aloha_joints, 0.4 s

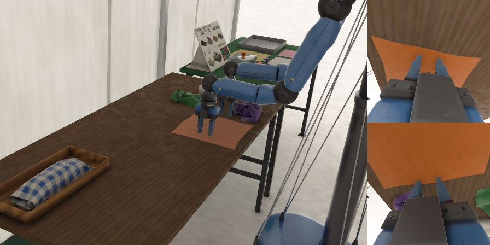R joints -18 15 75 0 -90 -70, 505 -78 839, 0 0 -100, 100 -3 0, 39. L joints -4 13 78 0 -91 92, 513 187 839, 0 0 -100, 100 -2 0, 39. Torso joints 776. Base. Camera -26 1868 1632, 33 -86 -40, -92 -39 7
[-0.066, 0.221, 1.366, 0.001, -1.585, 1.614, 0.42, -0.315, 0.257, 1.317, -0.002, -1.571, -1.228, 0.42, 0.776, 0.000, 0.000, 0.000]

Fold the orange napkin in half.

[-0.066, 0.224, 1.285, 0.001, -1.507, 1.613, 0.42, -0.314, 0.273, 1.215, 0.003, -1.492, -1.229, 0.42, 0.776, 0.000, 0.000, 0.000]
